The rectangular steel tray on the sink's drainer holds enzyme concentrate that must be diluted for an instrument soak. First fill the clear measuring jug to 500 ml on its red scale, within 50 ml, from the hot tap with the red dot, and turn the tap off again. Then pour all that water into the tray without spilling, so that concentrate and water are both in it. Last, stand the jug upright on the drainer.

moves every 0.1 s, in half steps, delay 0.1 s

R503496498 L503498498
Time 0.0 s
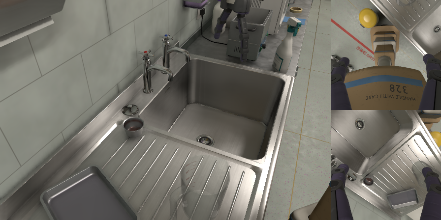C539 R544579417500600500531500405126t500426646i500574647e581494455 L579537334500600500469500595126t500575646i500426647e633477302

Rt500498499i500503499
Rt500490494i500510495
Rt500481487i500520488
Rt500477483i500524484
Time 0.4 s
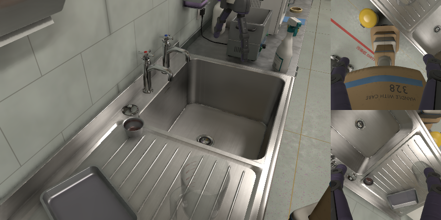C539 R544579417500600500531500405126t500420643i500579644e581494455 L579537334500600500469500595126t500575646i500426647e633478302

Rt500482486i500520486
hold
hold
hold
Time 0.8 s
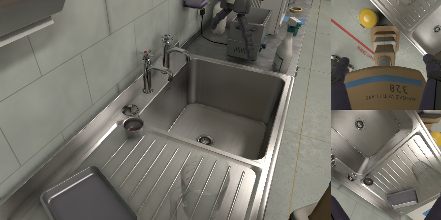C539 R544579417500600500531500405126t500399627i500601629e581494455 L579537334500600500469500595126t500575646i500426647e633478302

Rt500500499
R503498501
R501496504498500504500
R495492515494502506500
R490490525489502509500
R489492534487502513500e532520546
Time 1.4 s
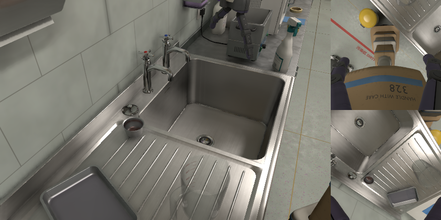C539 R543578419498600498531498405126t500399627i500602629e583495458 L579537334500600500469500595126t500575646i500426647e633478302

R488494537484502515500e539528553
R487500535480500518500e541546559
R484508527477498520500e539564563 L505498497
R484514515475494521500e534578559
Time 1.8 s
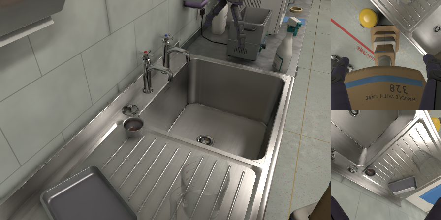C539 R539578426487598484531489405126t500399627i500602629e591503470 L579537334500600500469500595126t500575646i500426647e633478302

R483520497475488521500e521590551
R481526474475482524500e510602541
R479526449476476525500e492608524
R477522424476470525500e474612512
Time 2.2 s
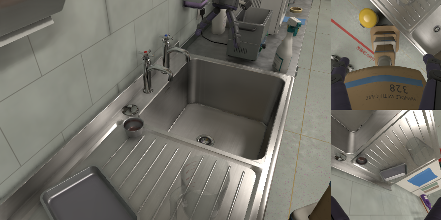C539 R534583426474590464541476412126t500399627i500602629e596522482 L579537334500600500469500595126t500575646i500426647e633478301

R477514403479466526500e461602495
R478504386481462529500e450592478
R484488377485460531500e442570466
R492480378489462531500e439550458
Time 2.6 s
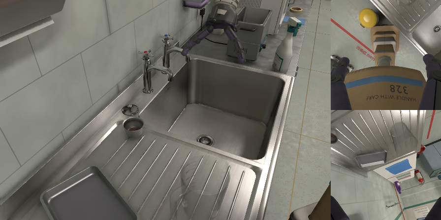C539 R528587405471576442568474431126t500399627i500602629e588545480 L579537334500600500469500595126t500575646i500426647e633477301

R498472384494462530500e438536452
R504470397497466528500e443518453
R509472411498470525500e453510457
R511474429498476523500e465508465
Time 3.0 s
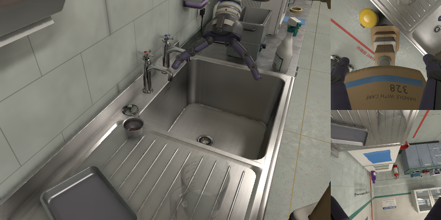C539 R527582379473566430589488455126t500399627i500602629e574553470 L579537334500600500469500595126t500575646i500426647e633477302

R510480450499482517500e473500473
R509486470499490510500
R507492488499496503500
hold
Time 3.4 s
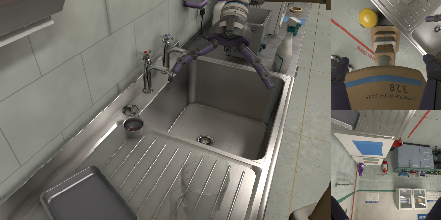C539 R529578368475562426595500468126t500399627i500602629e568554464 L579537334500600500469500595126t500575646i500426647e634478302

hold
R503498498
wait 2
R507494496
hold
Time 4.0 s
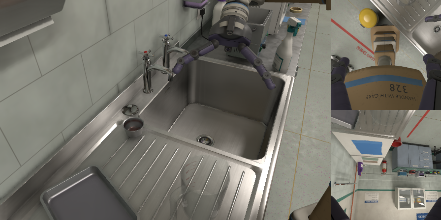C539 R529578367476562426595500469126t500399627i500602629e567554463 L579537334500600500469500595126t500575646i500426647e633478302

hold
hold
R503500498 L503502498
R504510499e500514500 L503510498e499510498
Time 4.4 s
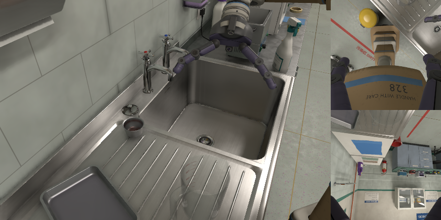C539 R529577367476562426595500469126t500399627i500602629e567554463 L579537334500600500469500595126t500575646i500426647e633478302

R504522499e499530498 L505522497e502522496
R503532498e498542497 L505534497e503534498
R502540499e499548498 L503542498e501540497
R502548499e503550501 L503550498e497542495
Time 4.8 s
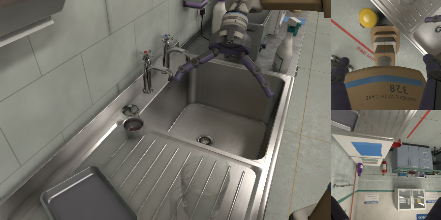C539 R529584367476562426595500469126t500399627i500602629e567560463 L579544334500600500469500595126t500575646i500426647e634482301

R503548498e502548499 L503548498e495542496
R503542498e500546500 L504542499e497542499
R503536498e499542498 L506538498e498542501
R503534498e499542498 L505536497e498542501
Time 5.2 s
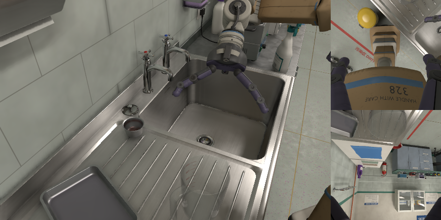C539 R529595367476562426595500469126t500399627i500602629e568570463 L579555334500600500469500595126t500575646i500426647e634490299

R503536498e499542498 L503536498e497542502
R503538498e499544498 L503540498e497542502
R503534498e499542498 L503536498e497542502
R504534499e499540498 L503534498e498540501
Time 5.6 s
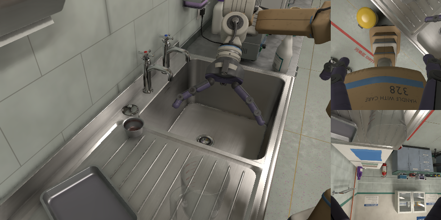C539 R529603367476562426595500469126t500399627i500602629e567579463 L579564334500600500469500595126t500575646i500426647e634499299

R504536499e500540500 L504536499e498540501
R503536498e499540498 L503536498e497542502
R503534498e499540498 L503536498e497542502
R503538498e499544498 L503540498e497542499
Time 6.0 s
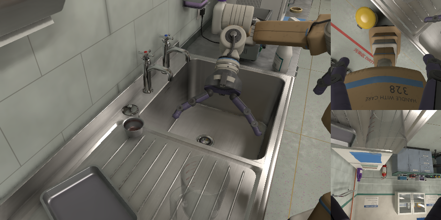C539 R529612367476562426595500469126t500399627i500602629e567588462 L579572334500600500469500595126t500575646i500426647e635508299

R503538501e499544498 L503538498e498542501
R503532501e497540499 L505532497e499542503
R503522498e495534496 L506524498e501540504
R503512498e495522496 L504512499e499526503
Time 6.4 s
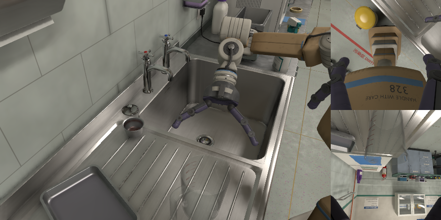C539 R529620367476562426595500469126t500399627i500602629e567598462 L579580334500600500469500595126t500575646i500426647e635516299

hold
hold
R503498498
hold
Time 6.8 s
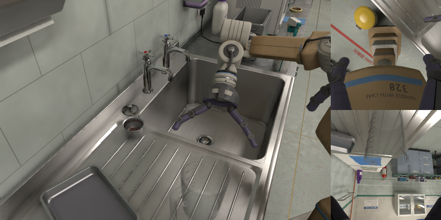C539 R529621367476562426595500469126t500399627i500602629e566600462 L579581334500600500469500595126t500575646i500426647e636519299

hold
R501502494t500511510i500488508
R500508488t500512511i500487509
R497516478t500512510i500487508
R495520470t500513509i500491506
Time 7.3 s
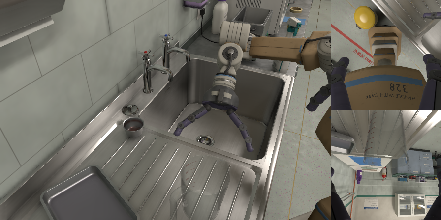C539 R529623365476562426595500469126t500409636i500592636e566601461 L579581334500600500469500595126t500575646i500426647e636519299

R490526463501502502500t500507504i500492505
R489532462t500505503i500494504
R489534457t500499500
R489534457t500506503i500488505
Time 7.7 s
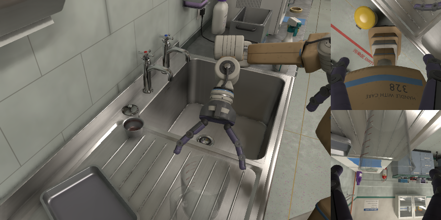C539 R526630357475563426595500469126t500418641i500583641e563605455 L579581334500600500469500595126t500575646i500426647e636519299

R493528464t500502502i500497502
R494522468500502500500t500509504i500485506
R495516477t500498499i500502499
R497510485t500498499i500503499
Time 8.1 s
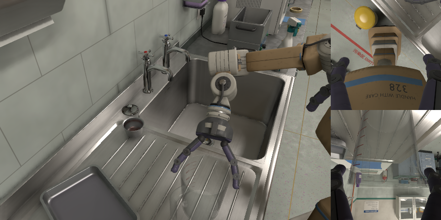C539 R524636350475563426595500468126t500423644i500574646e560610448 L579581334500600500469500595126t500575646i500426647e636519299

hold
R503498498
hold
Rt500508503i500495503
Rt500509503
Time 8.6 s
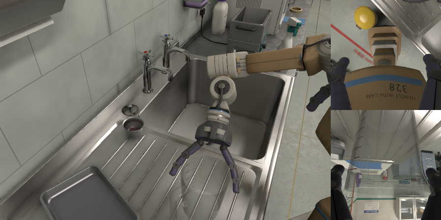C539 R523637349475563426595500468126t500419643i500579644e560611446 L579581334500600500469500595126t500575646i500426647e636519299

Ri500494503
Rt500502501i500500499
Rt500501501i500489503
hold
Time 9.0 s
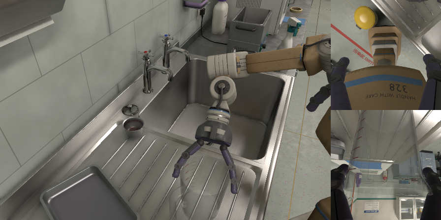C539 R523637349475563426595500468126t500428646i500574646e560611446 L579581334500600500469500595126t500575646i500426647e636519299

Rt500505502i500488503
Rt500505502
Rt500505502
Rt500504501i500497500
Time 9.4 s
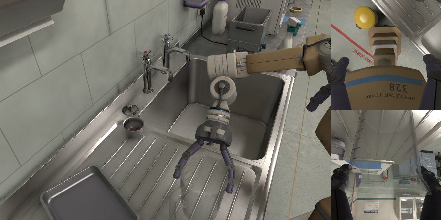C539 R523637349475563426595500468116t500431647i500563649e560611446 L579581334500600500469500595126t500575646i500426647e636519299

R503496498i500497500
R503486498t500504500i500495500
R503472498t500506501i500492501
R503454498t500507501i500490501
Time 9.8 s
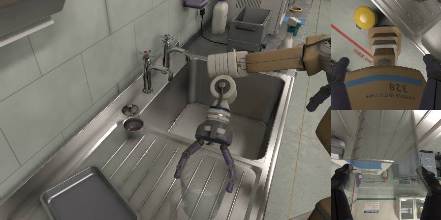C539 R523636349475563426595500468113t500433648i500563648e560611446 L579581334500600500469500595126t500575646i500426647e636519299

R504444499t500508501i500488501e484460498
R502450499t500509501i500485501e487458502
R502464499t500510501i500483501e491472501
R502480499t500511501i500481501
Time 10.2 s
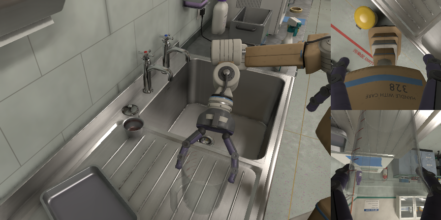C539 R523626349475563426595500468110t500435647i500562648e557604446 L579581334500600500469500595126t500575646i500426647e636519299

Rt500512502i500480502
Rt500512502i500478502
R504496499t500513502i500476502
R504496502t500514502i500475502
R500496512500504500500t500515502i500473501
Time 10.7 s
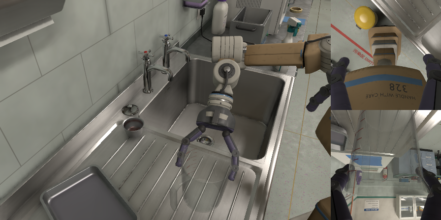C539 R523625349475563426595500468109t500436647i500562647e556602446 L579581334500600500469500595126t500575646i500426647e636519299

R499494524500508500500t500516502i500471501
R497494547501514502500
R493496569501522502500t500518502i500468501
R489496589500528500500t500519503i500467501
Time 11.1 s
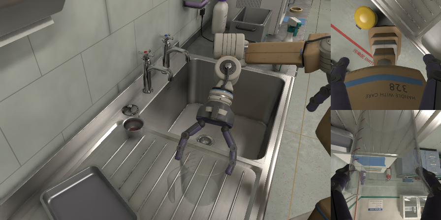C539 R522625355470563428592500462108t500437647i500562647e559602451 L579581334500600500469500595126t500575646i500426647e636519299

R487496597500530500500t500520502i500465500
R486494602500532500500t500521502i500463500
R487494601500532500500
R486494602500532500500t500523502i500460499
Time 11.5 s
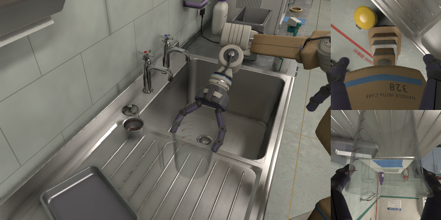C539 R518624376455562436581500442108t500437647i500562647e570598466 L579581334500600500469500595126t500575646i500426647e636519299

R486494602500532500500t500524502i500459499
R486496602503532501500t500525502i500457499
R486494602503532501500t500526502i500456498
R486494602500534500500t500527502i500454498
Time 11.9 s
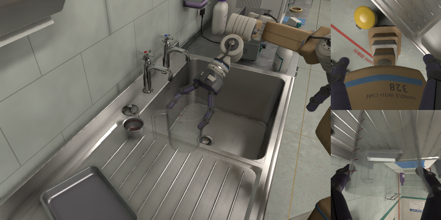C539 R514624400440563450565500424108t500437647i500561647e585589479 L579581334500600500469500595126t500575646i500426647e636519299

R486496600500534500500t500528502i500453497
R486496602501532502500t500529502i500451497
R488500599501532502500t500530501i500450496
R498514585500534500500t500531501i500448495
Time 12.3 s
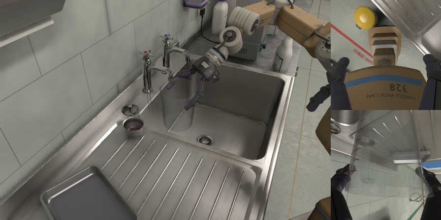C539 R510624423430563466543500410108t500437647i500561647e599575484 L579581334500600500469500595126t500575646i500426647e636519299

R507530572500536500500
R520550552501536502500t500532501i500445494
R530566538501536502500
R535576527500538500500
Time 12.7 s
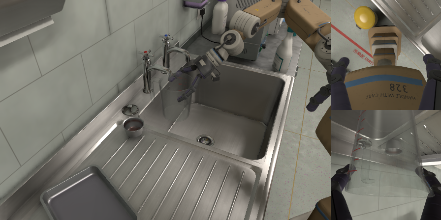C539 R510632440423563486518500402107t500438647i500561647e604570485 L579581334500600500469500595126t500575646i500426647e636519299

R539582523500538500500
R539586520500538500500
R539582520500536500500
R540584521500536500500
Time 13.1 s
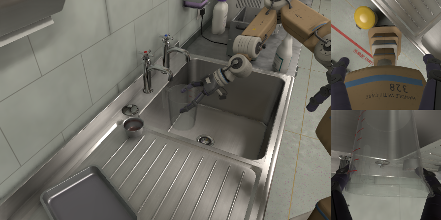C539 R517650447422562508489500401107t500438647i500561647e599576485 L579581334500600500469500595126t500575646i500426647e636519299

R537582524501538502500
R527584527503540501500
R512578530502538499500
R495574532500536500500
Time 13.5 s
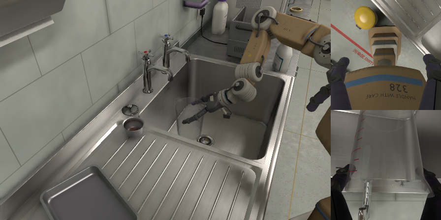C539 R525669453428562531461500408107t500438647i500561647e593591482 L579581334500600500469500595126t500575646i500426647e636519299

R479568538501536502500e477574472
R469566544500538500500e480578465
R465566545498538501500
R467564541500534500500
